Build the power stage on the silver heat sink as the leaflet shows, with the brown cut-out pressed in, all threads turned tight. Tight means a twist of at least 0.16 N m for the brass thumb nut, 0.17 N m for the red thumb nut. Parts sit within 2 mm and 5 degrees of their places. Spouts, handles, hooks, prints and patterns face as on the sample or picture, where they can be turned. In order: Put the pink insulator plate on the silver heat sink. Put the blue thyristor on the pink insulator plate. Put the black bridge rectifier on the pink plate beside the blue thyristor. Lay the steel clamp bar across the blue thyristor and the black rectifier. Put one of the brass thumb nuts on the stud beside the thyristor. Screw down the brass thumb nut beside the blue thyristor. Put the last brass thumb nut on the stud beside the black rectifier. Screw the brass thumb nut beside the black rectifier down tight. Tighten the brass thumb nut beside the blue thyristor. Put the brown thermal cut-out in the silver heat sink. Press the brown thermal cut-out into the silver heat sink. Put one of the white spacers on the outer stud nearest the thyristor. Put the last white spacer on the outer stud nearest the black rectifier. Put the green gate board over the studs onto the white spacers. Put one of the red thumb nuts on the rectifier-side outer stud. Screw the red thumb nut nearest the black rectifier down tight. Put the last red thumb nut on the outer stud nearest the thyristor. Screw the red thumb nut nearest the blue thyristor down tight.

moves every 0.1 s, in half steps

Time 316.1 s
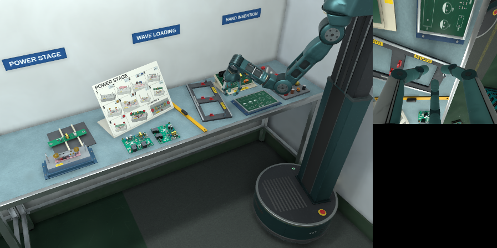C538 R564752645500600500506500400031t500476653i521512653m479512652e624716608

B517499425
B518499422
B518499419
B518498418
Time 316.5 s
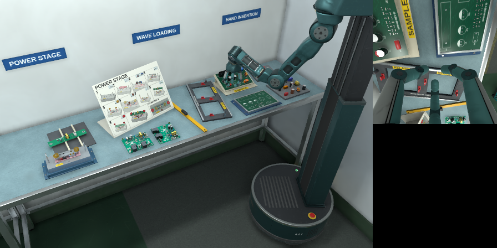C538 R569752667500600500486500401031t500476653i521512653m479512652e620716621

B518498417
B518498418
B518498419
B517498420
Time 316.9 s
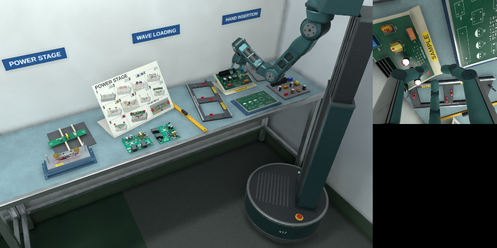C538 R584752696500600500459500409031t500476653i521512653m479512652e619716635

B517498422
B516498426
B516499430
B514499435
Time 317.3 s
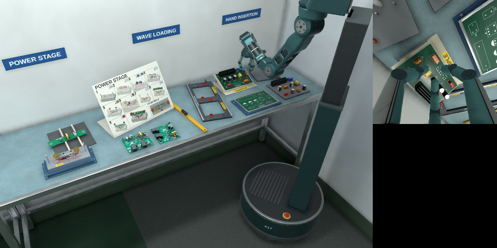C538 R601752715500600500439500421031t500476653i521512653m479512652e622716647

B513499440
B512499445
B511499451
R498500499 B509499459
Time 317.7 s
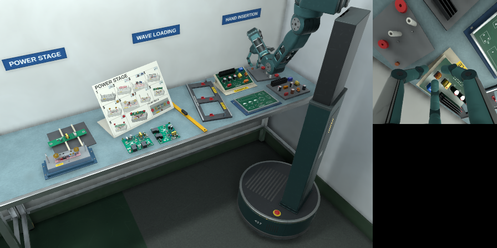C538 R614752725500600500428500431031t500476653i521512653m479512652e625716656

B507499467
B505499474
B503499482
R498500499 B502499490
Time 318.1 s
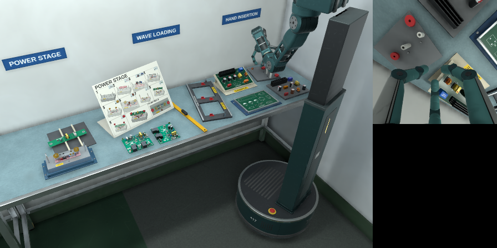C538 R624752730500600500421500438031t500476653i521512653m479512652e628716660

hold
hold
hold
R498504509500494500500t500502499i498499499m501499499 B500500500
